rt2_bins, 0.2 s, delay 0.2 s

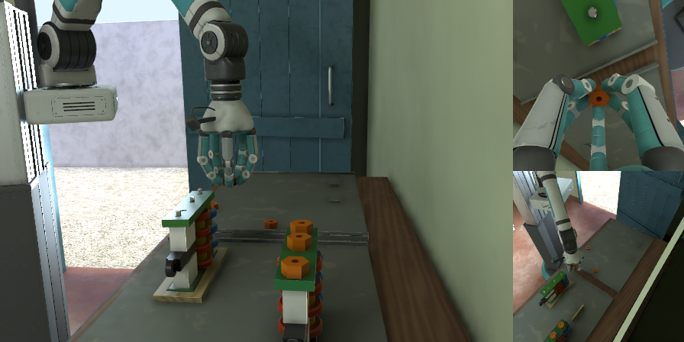R 381 -454 148, 0 0 -100, 22 97 0, 23, tips 0 -20 147, 19 -6 146, 11 16 147, -11 16 146, -18 -6 147. Base. Camera 213 -1340 358, 24 95 -22, 97 -25 -3

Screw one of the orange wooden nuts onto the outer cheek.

0 108 101 140 126 128 153 242 128 127 128 128 127 128 129 129 129 128 129 128 128 128 128 128 128 128
